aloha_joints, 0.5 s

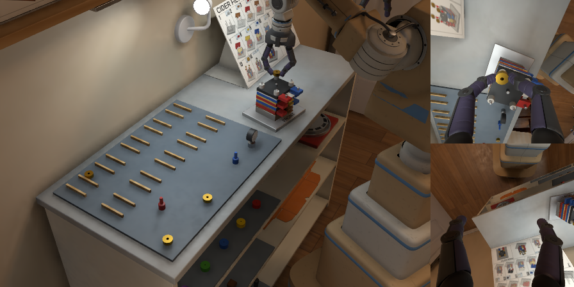R joints 132 10 -115 96 -69 38 84, 387 -134 267, 0 0 -100, 0 100 0, 126, tips 0 -74 146, 0 74 147. L joints 116 6 -136 81 -51 31 -157, 462 174 132, 0 0 -100, -80 -60 -1, 18, tips 0 17 146, 0 -17 147. Torso joints 503. Base. Camera -534 1042 871, 66 -42 -62, -54 -84 0
[2.031, 0.099, -2.371, 1.408, -0.886, 0.537, -2.741, 0.14, 0.000, 0.017, 0.146, 0.000, -0.017, 0.147, 2.306, 0.174, -2.016, 1.671, -1.200, 0.667, 1.463, 1.00, 0.000, -0.074, 0.146, 0.000, 0.074, 0.147, 0.503, 0.000, 0.000, 0.000]

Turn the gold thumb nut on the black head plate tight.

[2.032, 0.097, -2.372, 1.406, -0.886, 0.540, -2.746, 0.24, 0.000, 0.025, 0.146, 0.000, -0.025, 0.147, 2.306, 0.175, -2.015, 1.671, -1.200, 0.667, 1.463, 1.00, 0.000, -0.074, 0.146, 0.000, 0.074, 0.147, 0.503, 0.000, 0.000, 0.000]
